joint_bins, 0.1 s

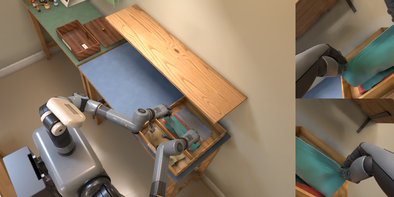R joints 20 31 -39 102 -8 -55 54, 643 -118 986, 37 3 -93, 92 7 37, 0, tips 17 41 124, 24 51 125, 6 51 125, -13 47 121. L joints 26 35 -54 105 -15 -65 74, 609 76 976, 38 0 -92, -92 -2 -38, 0, tips 17 -62 118, 26 -70 124, 6 -70 124, -14 -66 121. Torso joints 759. Base. Camera 42 -456 2259, 36 44 -82, 82 -57 5

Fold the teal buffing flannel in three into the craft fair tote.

129 127 128 126 124 131 129 0 128 128 128 128 128 128 128 128 128 128 128 128 129 127 128 126 127 129 128 0 128 128 128 128 128 128 128 128 128 128 128 128 128 128 128 128
